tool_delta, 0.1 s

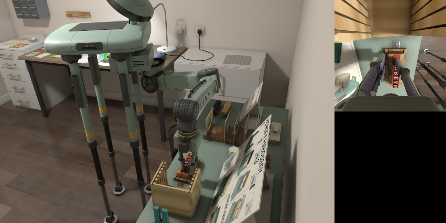R 36 695 783, -1 100 0, -92 -1 39, 26. Base. Camera 760, -3 50 87, 100 6 0

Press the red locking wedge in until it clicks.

R500499509501500500501 B500500500
